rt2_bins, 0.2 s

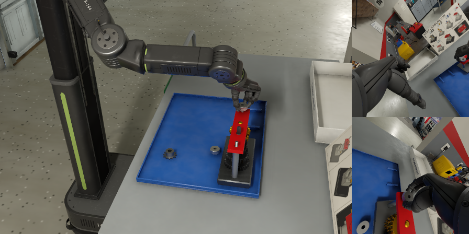R 598 -339 157, 0 0 -100, 61 79 0, 21, tips 13 24 104, 20 57 105, 5 58 105, -9 36 47, -18 35 43. L 501 -102 486, 0 0 -100, -100 0 0, 81, tips 13 10 103, 18 -89 104, 3 -90 105, -11 -90 102, -24 -88 86. Base. Camera 644 -1302 797, -20 79 -58, 98 22 -4

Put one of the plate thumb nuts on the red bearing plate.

0 128 129 127 128 128 94 234 129 129 128 128 128 128 128 128 128 128 128 128 128 128 128 128 128 128 128 128 128 0 128 128 128 128 128 128 128 128 128 128 128 128 128 128 128 128 128 128
